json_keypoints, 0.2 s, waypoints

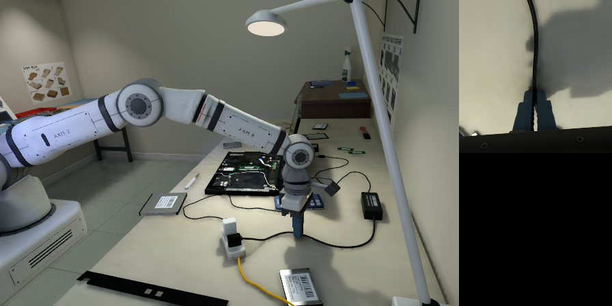R 263 -696 18, 0 0 -100, -98 22 0, 4. Base. Camera -424 -766 505, 88 31 -35, 30 -95 -9
{"arm": {"points": [263.1, -696.7, 137.9, 274.8, -699.1, 17.9, 251.4, -693.8, 17.9]}, "base": [0.0, 0.0, 0.000]}

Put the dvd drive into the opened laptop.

{"arm": {"points": [244.8, -707.5, 139.7, 257.2, -709.8, 19.7, 232.5, -704.9, 19.7]}}
